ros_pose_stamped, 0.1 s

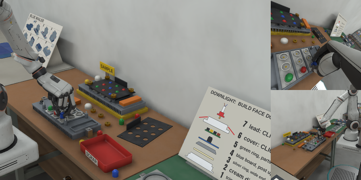R 428 97 73, 0 0 -100, 56 -83 0, 15, tips 21 47 176, 33 83 178, 8 84 178, -15 61 80, -31 59 72. Base. Camera -459 -1275 909, 64 65 -41, 72 -69 1
pose: {position: {x: 0.4276, y: 0.0969, z: 0.0726}, orientation: {x: 0.956, y: 0.292, z: 0.002, w: 0.001}}
gripper: {position: 0.0149}
thumb: {thumb_x: 0.0211, thumb_y: 0.0473, thumb_z: 0.1763}
index: {index_x: 0.0333, index_y: 0.0827, index_z: 0.1780}
middle: {middle_x: 0.0084, middle_y: 0.0843, middle_z: 0.1782}
ring: {ring_x: -0.0147, ring_y: 0.0609, ring_z: 0.0798}
little: {little_x: -0.0313, little_y: 0.0592, little_z: 0.0725}
base: {forward: 0.0000, left: 0.0000, turn_left: 0.000}

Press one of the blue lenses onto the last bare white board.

pose: {position: {x: 0.4278, y: 0.0975, z: 0.0664}, orientation: {x: 0.956, y: 0.292, z: 0.002, w: 0.001}}
gripper: {position: 0.0002}
thumb: {thumb_x: 0.0210, thumb_y: 0.0564, thumb_z: 0.1737}
index: {index_x: 0.0328, index_y: 0.0796, index_z: 0.1769}
middle: {middle_x: 0.0083, middle_y: 0.0791, middle_z: 0.1763}
ring: {ring_x: -0.0150, ring_y: 0.0614, ring_z: 0.0795}
little: {little_x: -0.0307, little_y: 0.0591, little_z: 0.0726}
base: {forward: 0.0000, left: 0.0001, turn_left: 0.000}
